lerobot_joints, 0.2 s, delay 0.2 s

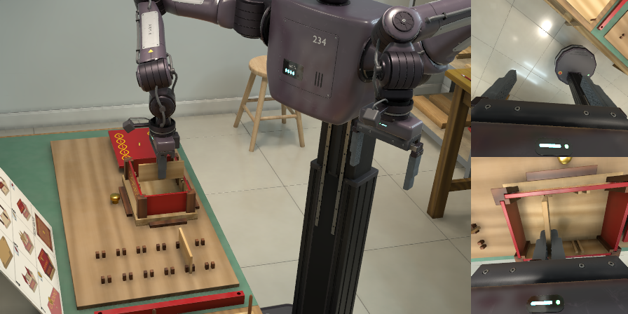R joints 93 74 -122 125 -66 -15 -11, 324 -295 117, 0 0 -100, -51 -86 0, 5. L joints 6 136 5 122 -71 44 129, 361 363 425, 0 0 -100, 0 -100 0, 110. Torso joints 842. Base. Camera 1466 938 1103, -67 -57 -48, -67 74 6
{"right_j1.pos": 93.4, "right_j2.pos": 73.6, "right_j3.pos": -121.8, "right_j4.pos": 125.1, "right_j5.pos": -65.5, "right_j6.pos": -15.3, "right_j7.pos": -11.2, "right_grip.pos": 5, "left_j1.pos": 6.3, "left_j2.pos": 135.7, "left_j3.pos": 5.4, "left_j4.pos": 121.9, "left_j5.pos": -71.4, "left_j6.pos": 44.1, "left_j7.pos": 129.1, "left_grip.pos": 100, "t1.pos": 842.1, "forward.pos": 0.0, "left.pos": 0.0, "turn_left.pos": 0.0}

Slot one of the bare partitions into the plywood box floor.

{"right_j1.pos": 91.3, "right_j2.pos": 72.6, "right_j3.pos": -122.4, "right_j4.pos": 123.4, "right_j5.pos": -63.1, "right_j6.pos": -16.3, "right_j7.pos": -12.3, "right_grip.pos": 0, "left_j1.pos": 6.4, "left_j2.pos": 135.7, "left_j3.pos": 5.4, "left_j4.pos": 122.0, "left_j5.pos": -71.4, "left_j6.pos": 44.1, "left_j7.pos": 129.1, "left_grip.pos": 100, "t1.pos": 842.1, "forward.pos": 0.0, "left.pos": 0.0, "turn_left.pos": 0.0}
